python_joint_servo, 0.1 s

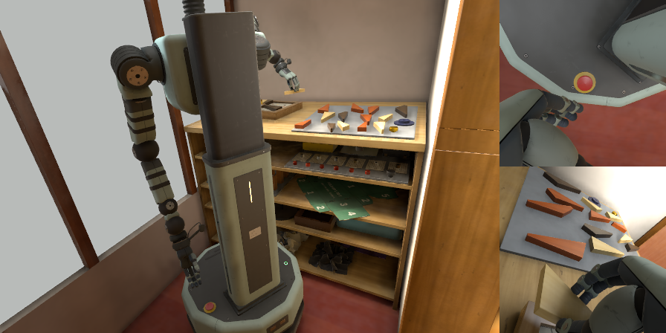R joints 120 24 -37 72 29 -69 122, 326 -610 913, -3 -23 -97, -100 10 1, 26, tips 12 20 105, 20 59 105, 5 58 105, -9 35 47. L joints 25 3 6 56 3 1 -5, -78 202 419, -92 0 -39, -39 -1 92, 81, tips 13 10 103, 18 -89 104, 3 -90 105, -11 -90 102. Torso joints 690. Base. Camera -821 359 1144, 80 -45 -40, -53 -84 -10
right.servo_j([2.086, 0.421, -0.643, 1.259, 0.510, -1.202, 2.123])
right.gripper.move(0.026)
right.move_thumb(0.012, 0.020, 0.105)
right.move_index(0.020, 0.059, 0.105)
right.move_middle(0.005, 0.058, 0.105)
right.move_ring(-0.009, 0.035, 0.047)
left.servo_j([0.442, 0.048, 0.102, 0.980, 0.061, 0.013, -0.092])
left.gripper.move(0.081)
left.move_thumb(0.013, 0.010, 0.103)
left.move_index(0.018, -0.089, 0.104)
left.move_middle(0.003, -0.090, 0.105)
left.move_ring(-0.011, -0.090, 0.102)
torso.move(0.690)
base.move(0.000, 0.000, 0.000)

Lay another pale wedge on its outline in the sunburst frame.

right.servo_j([1.964, 0.376, -0.569, 1.054, 0.535, -1.392, 2.205])
right.gripper.move(0.011)
right.move_thumb(0.014, 0.033, 0.102)
right.move_index(0.019, 0.052, 0.104)
right.move_middle(0.006, 0.053, 0.104)
right.move_ring(-0.009, 0.035, 0.048)
base.move(0.000, 0.000, 0.001)
